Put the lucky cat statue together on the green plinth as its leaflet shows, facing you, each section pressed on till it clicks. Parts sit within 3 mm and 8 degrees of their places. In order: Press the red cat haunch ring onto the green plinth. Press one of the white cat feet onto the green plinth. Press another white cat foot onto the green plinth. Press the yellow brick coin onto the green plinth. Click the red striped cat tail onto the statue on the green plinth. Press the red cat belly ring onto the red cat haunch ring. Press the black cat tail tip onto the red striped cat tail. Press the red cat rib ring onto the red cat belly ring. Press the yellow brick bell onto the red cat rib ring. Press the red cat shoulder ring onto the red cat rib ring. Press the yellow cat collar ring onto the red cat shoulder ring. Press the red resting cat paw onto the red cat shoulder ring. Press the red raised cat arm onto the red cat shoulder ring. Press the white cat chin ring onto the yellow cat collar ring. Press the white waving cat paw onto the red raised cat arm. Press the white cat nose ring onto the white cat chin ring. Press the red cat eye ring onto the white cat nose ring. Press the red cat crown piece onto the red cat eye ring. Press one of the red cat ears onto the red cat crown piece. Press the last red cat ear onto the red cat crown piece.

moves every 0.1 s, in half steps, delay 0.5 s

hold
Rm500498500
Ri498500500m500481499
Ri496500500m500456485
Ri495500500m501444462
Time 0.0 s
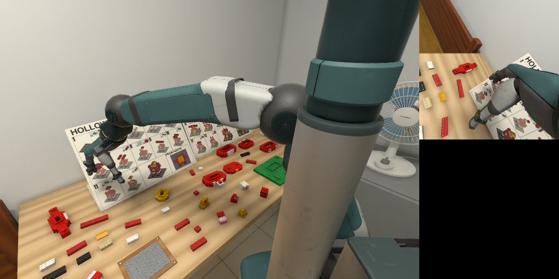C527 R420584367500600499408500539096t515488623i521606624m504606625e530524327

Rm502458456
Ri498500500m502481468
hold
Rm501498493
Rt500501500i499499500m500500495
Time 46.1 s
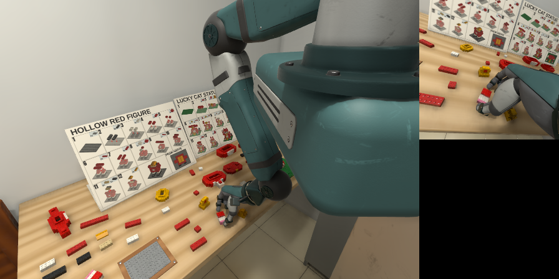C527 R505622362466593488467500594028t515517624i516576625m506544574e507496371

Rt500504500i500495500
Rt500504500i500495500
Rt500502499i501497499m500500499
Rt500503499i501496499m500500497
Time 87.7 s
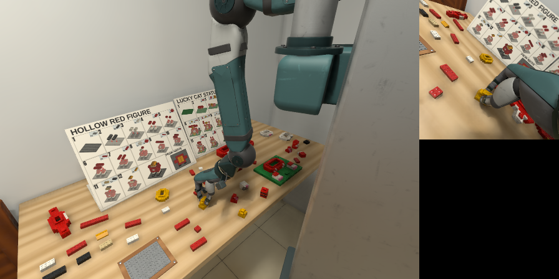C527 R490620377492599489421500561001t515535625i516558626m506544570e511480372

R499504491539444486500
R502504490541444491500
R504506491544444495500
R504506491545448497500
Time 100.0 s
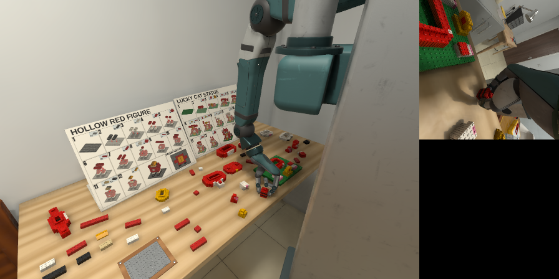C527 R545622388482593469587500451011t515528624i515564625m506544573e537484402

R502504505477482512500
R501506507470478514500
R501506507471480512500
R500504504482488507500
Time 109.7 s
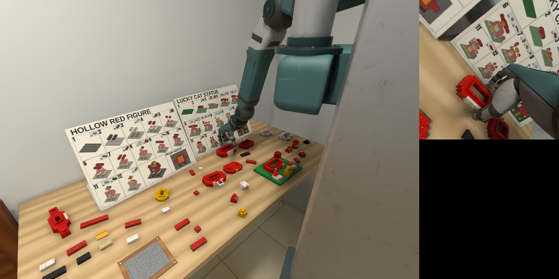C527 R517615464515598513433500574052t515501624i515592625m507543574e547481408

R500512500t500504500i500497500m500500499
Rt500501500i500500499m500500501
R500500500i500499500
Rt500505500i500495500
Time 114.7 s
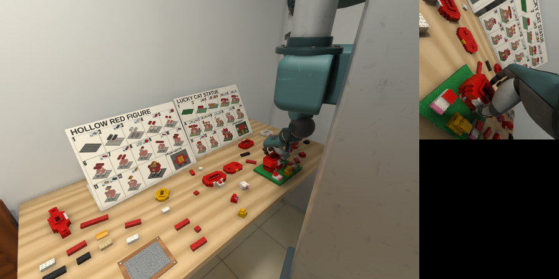C527 R564612427528593523436501577036t515512624i516581625m506544563e566476415

R500506500
hold
R500504500
hold
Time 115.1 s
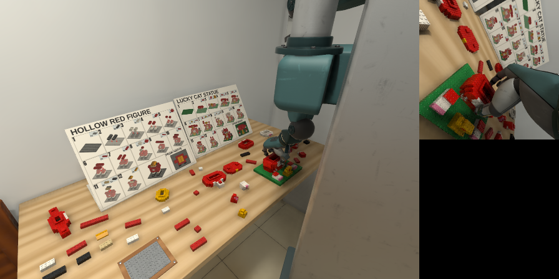C527 R564614428528593523436500577036t515512624i516581625m506544563e566477415

hold
R502508501t503522497i502478497
R502512501t504533492i503467492
R501518498t504535492i504466491
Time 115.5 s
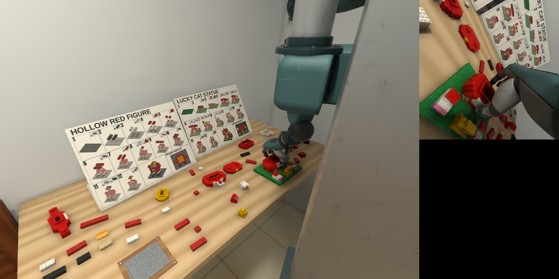C527 R564615428528593523436500577036t515512624i516581625m506544563e566478415

R500524500t504536491i504465491
R502524501t504535492
hold
R500522500
hold
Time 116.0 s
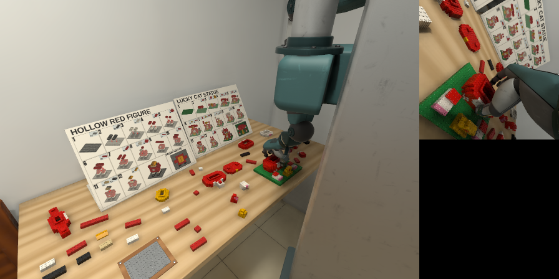C527 R564615428528593523436500577035t515513624i515581625m506544563e566479415

R500520500
R500510500
R500500500497500501500t502527495i502473495
R500498500t500509499i500491499
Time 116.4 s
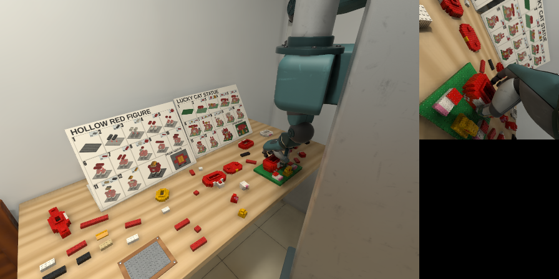C527 R564616428528593523436500577035t514513624i515581625m506544563e566479415

R501496498t499499500i499501500
Rt499497500i500503500
R502498501500500500500t499495500i500504500
Rt500490500i500509500m500499505
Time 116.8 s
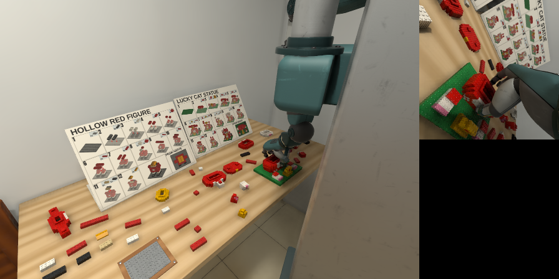C527 R564615428528593523437500577035t515512624i516581625m506544563e566479415

Rt501493500m500499507
Rt501497500i500504500m500499507
Ri500499500m500500506
R500496500t500506500i500494500m500500505
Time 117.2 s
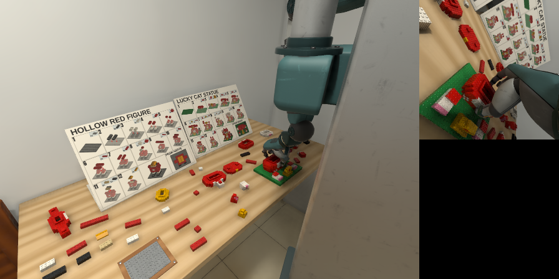C527 R564615427528593522437500577040t514509624i515584625m506544563e566478415

R500472500t500512500i500488500
R505448504501500498500t500512500i500488500
R530438526504504495500t500511500i500488500
R558446553509508493500t500501500i500497500
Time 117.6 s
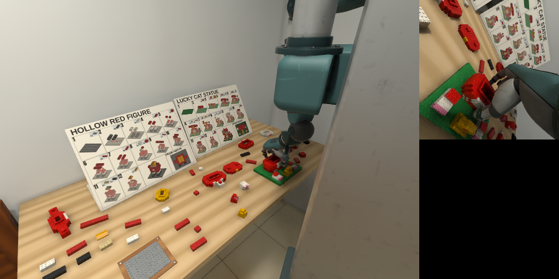C527 R564615428528593522437500577049t515503624i515591625m506543571e566478415

R584464575512510488500t501512498i501487498m500500498
R596482586513510486500t500502500i500497500m500501500
R599496590513510484500t500503500
R599502590513508484500t501507499i501493499m500500499
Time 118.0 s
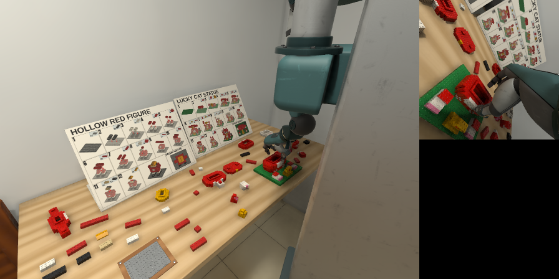C527 R566606430529593523437500578030t515515624i515578625m506543574e568470416

R601508590514506482500t500500501i500502500m500500501
R601512589512506481500t500499500
R599518590512504481500m500500501
R596522586510504481500t500498500
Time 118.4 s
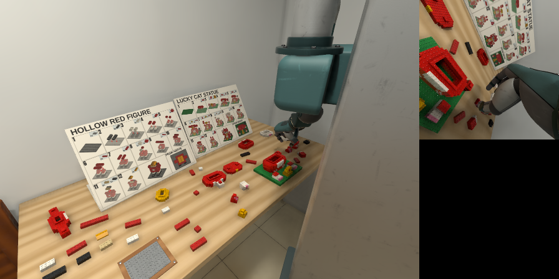C527 R584601447539587529443499582022t515521624i515572625m506544574e583466417

R593532583510502481500
R583540576510502482500
R561550556505500487500
R536552533504500491500
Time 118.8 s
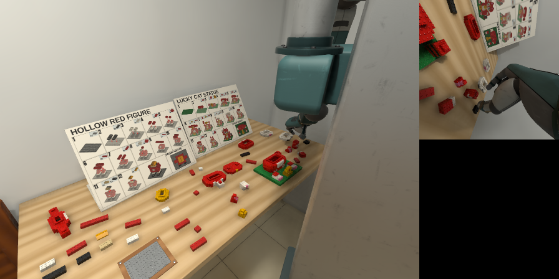C527 R604603465551579534446498584022t515521624i515573625m506544575e595472417

R516536513
hold
hold
hold
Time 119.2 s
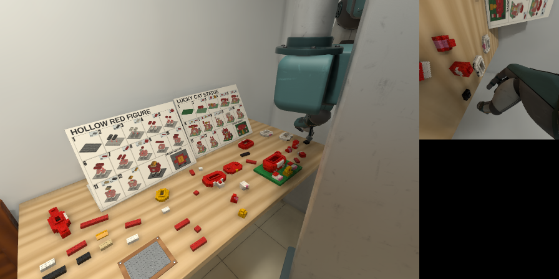C527 R621611481560571538447500585023t515520624i515573625m506544574e603485416

hold
hold
R498512499499502502500
R497524501498502504500
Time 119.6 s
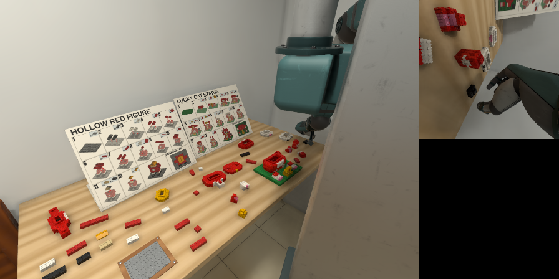C527 R623615483561569538447500585023t515520624i515573625m506544574e604491414

R497530501498502504500
R500530500t500503500i500496500
R500526500t500504500i500497500m500500499
R498520499t500503500i500497500m499500500
R498512499t500504500i500498500m500500499
Rt500499500i500501500m500500501
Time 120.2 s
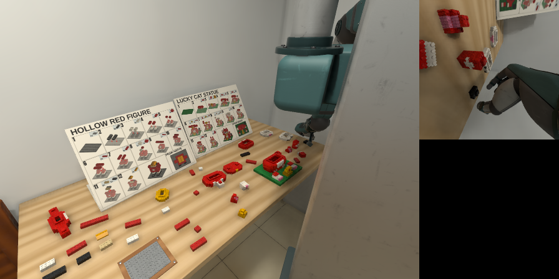C527 R623618483561570537448500585023t515520624i515573625m506544574e603495414

Rt500503499i500497499m500500499
Rt500504500i500496500m500500501
Rt500504500i500497500
Ri500498501
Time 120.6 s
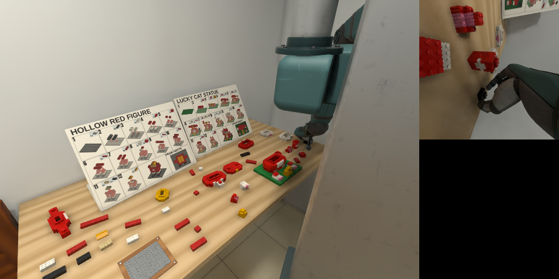C527 R623623483560571537448500585019t515524624i515570625m506544574e603500412

Rt500503500i500497500
Rt500503500i500496500
Rt500504500i500495500
Rt500501500i500498500
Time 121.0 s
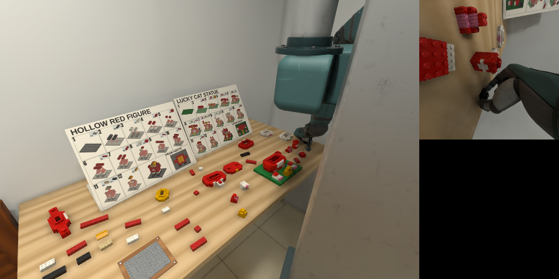C527 R623623483560571537448500585013t515528624i516567625m506543574e603500412

Rt500503499i500497499m500500497
Rt500505499i500494499
Rm500500497
Rm500500497
hold
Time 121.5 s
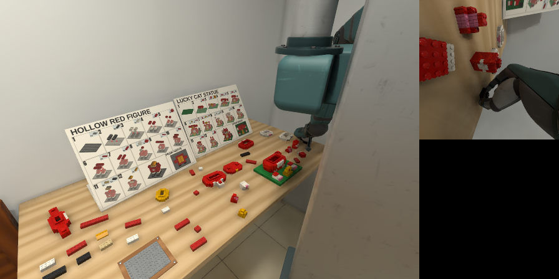C527 R623623483560571537448500585010t515529625i515565626m506543574e603500412

hold
R503498503491510516500
R504496506483522530500
R506496507481530540500
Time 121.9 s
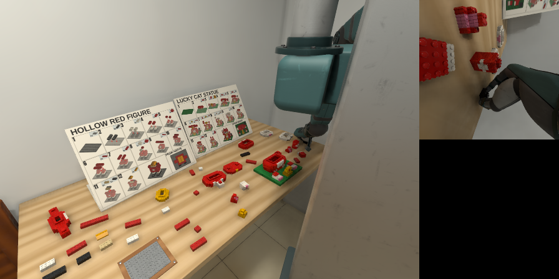C527 R623623483560571537448500585010t515529625i515564626m506544570e603500412

R505496504483536541500
R505496504486536538500m500500499
R505498504489532532500
R503500503494520519500
hold
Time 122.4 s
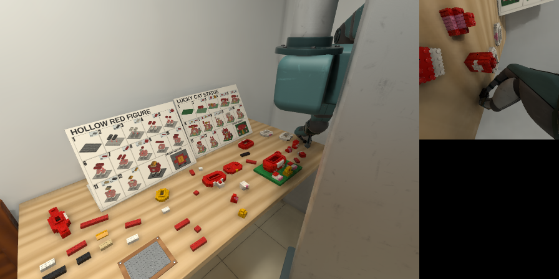C527 R623623483553581526456500590010t515529625i515564626m507544570e604496413

hold
R500486500t501507498i501494498
R499470497t502511497i502490497m500500498
R489452491501496498500t502512497i502489497m500500497
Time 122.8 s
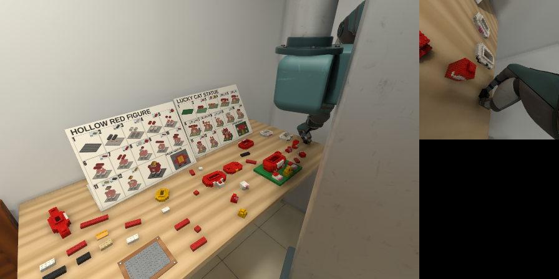C527 R623623483535593508479500598010t515529625i515564626m507544569e606494413

R472446479501494498500t501512497i502489497
R445444460502488496500m500500497
R425448442502484496500
R409458429500478494500
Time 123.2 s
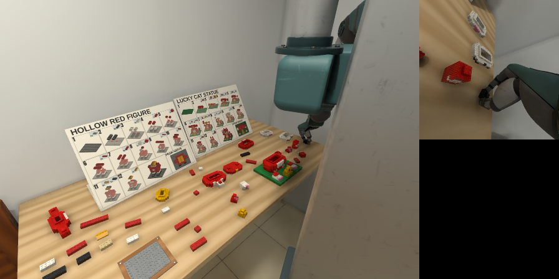C527 R623621483534594507480500598010t515530624i515564626m507544569e606490414

R404468425500476494500m500501498
R398476422502474494500
R398480422502474494500
R398488422502472494500
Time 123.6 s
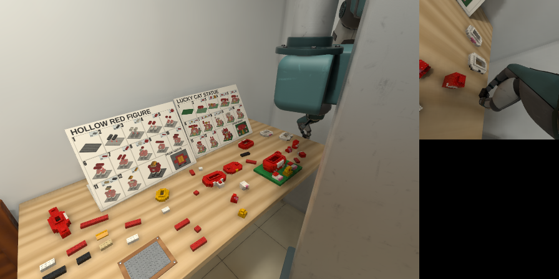C527 R616611477536593510474499597009t515530624i516564626m507544565e601475417

R400496423502472494500
R411510432502474496500
R428522445502478496500
R452536464501484498500
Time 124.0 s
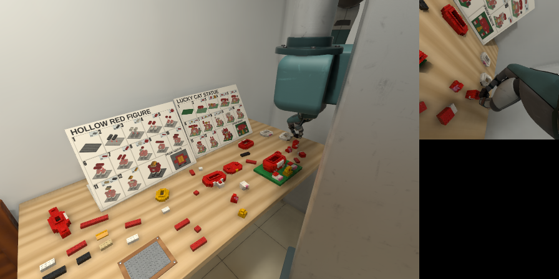C527 R596604462537591518458499591009t515530624i516564626m507545563e590466418

R473540482
R490528493
hold
hold
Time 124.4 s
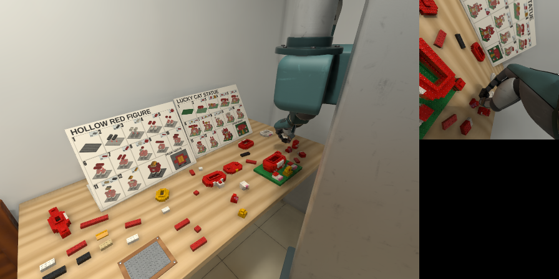C527 R578604448536590527442499581009t515530624i516564626m507545563e577468417

hold
R498504499503498499500
R500508500505496498500
R501510498
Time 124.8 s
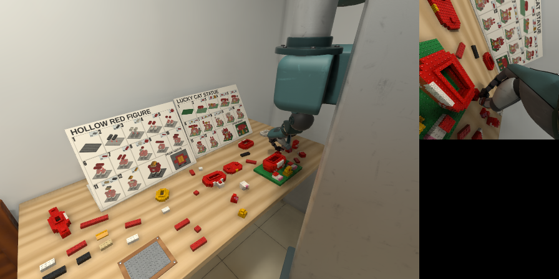C527 R573610445535589529438499578009t515530624i516564626m507545563e575473417

R500508500
R500508500
R500508500
R501508498
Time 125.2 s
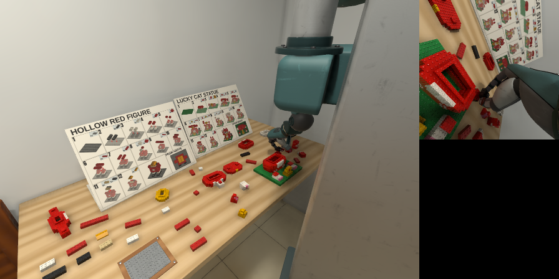C527 R573610445535589530437499578009t515530624i516564626m507545563e574475417

R501506498
R500504500
R500504500
hold
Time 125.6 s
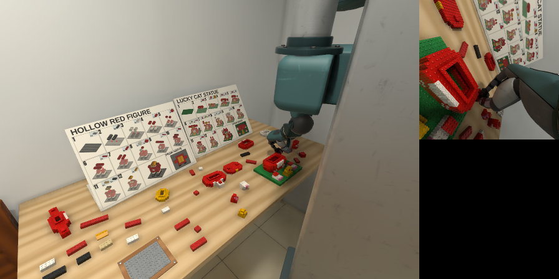C527 R573612445535588531436498577009t515530624i516564626m507545563e574477417

Rt503511497
hold
hold
R500508500t503518495i502482494m500500501
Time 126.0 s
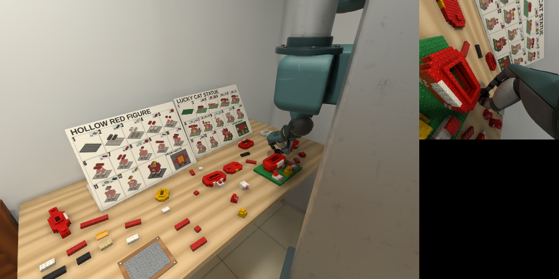C527 R573613444535588531436498577009t514530624i516564626m507545563e574478417

R500512500t504526491i504475490
R500518500t504526490i504474489
R500520500t505526490m500500499
R500520500t506526490
Rt504526490
hold
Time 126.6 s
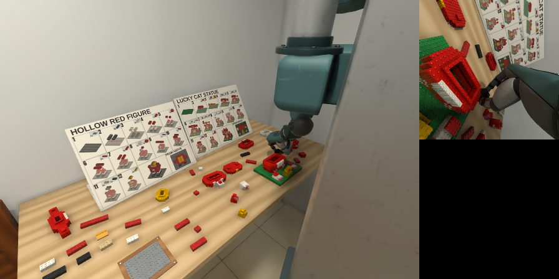C527 R573614444535588532436498577009t514531624i515564625m507545563e574478417

hold
R497508497
R497498497t503520494i495478491
R497496497t501507498i498494498
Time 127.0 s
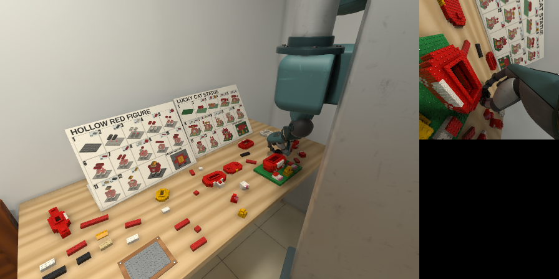C527 R573614445535588532437497577008t514531624i525562625m507545563e575479417

R497496497t499499500i501501500
Rt499497500i503502500
Rt499495500i502503500
Rt500492500i499506500m500499505
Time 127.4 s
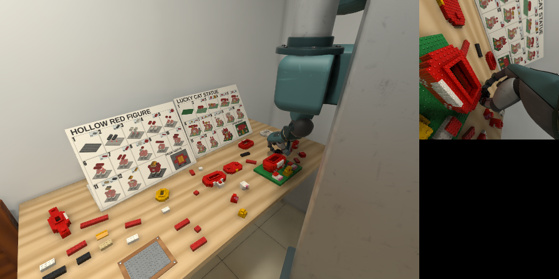C527 R574614445535588532437497578008t515531624i524563626m507545562e575478417

Rt501494500i494508500m500499506
Ri492504499m500501507
Rm500500506
R500496500t501493500i496505499m499500505
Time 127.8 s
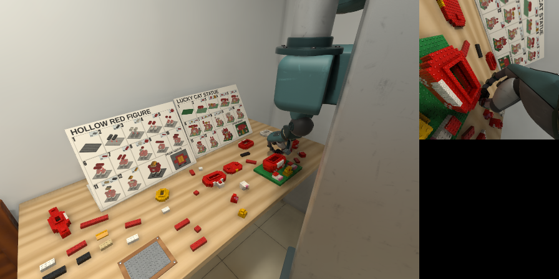C527 R573613444535588531437498577013t514528624i525566626m507545562e575478417

R498474499t500481500i497518500m499499504
R489452495498500504500t500471500i498529500
R459446478495502511500t500475500
R427452462491504520500t500484499i500515498
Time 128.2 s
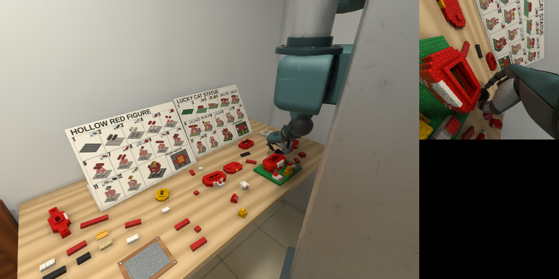C527 R573613444535588531436498577021t515522624i518572625m507544570e574478417

R403468452488504528500
R392486448486504529500
R387498443483504530500
R385502443481504529500
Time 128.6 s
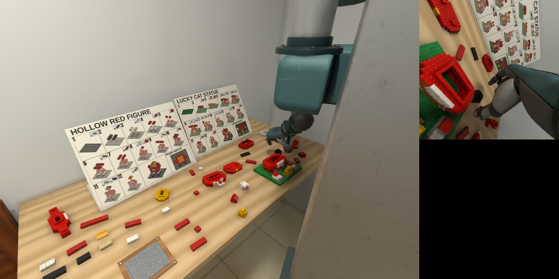C527 R570606443532590530437497577061t515496625i515599626m506543574e572470417

R384508445482504527500
R384512445480504526500
R383516444479504524500
R384522445477506523500
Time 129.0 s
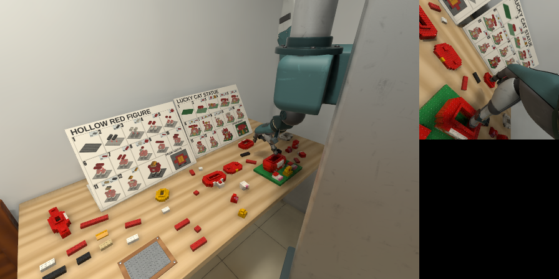C527 R549602432515597520440493580069t515490624i515603625m506543574e557465412

R392530448478506521500
R404540450480506517500
R429548463486504512500
R456550477491502507500
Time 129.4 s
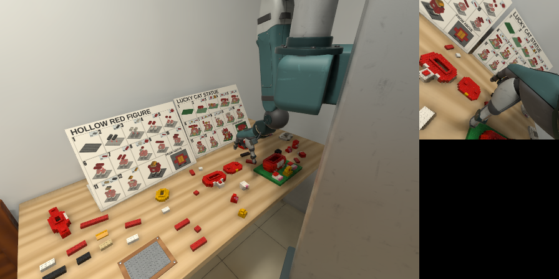C527 R525604421498600506444494583069t515490624i515603625m506543574e540466404

R479532489
R493512495
hold
R501500498
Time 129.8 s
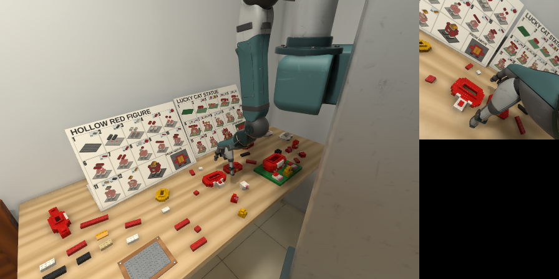C527 R506612411486599493448499585069t515490624i515603625m506543574e528473395

R498502499
R493512497500498500500
R488522493500496500500t500503501i500497501
R492528494t500506502i500495502m500500499
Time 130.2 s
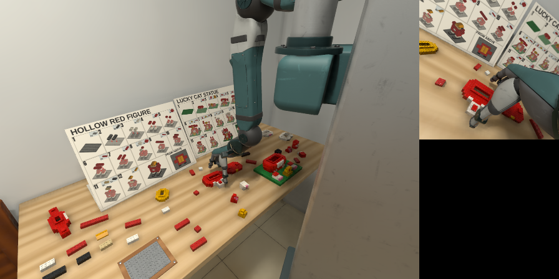C527 R503616409485598491448500586069t515490624i515603625m506543574e527477394

R497526497t500504501i500497501m501500500
R500516500t500504501i500497501m500500499
Rt500499500i500501500m500500501
Rt500501500i500497500m500500499
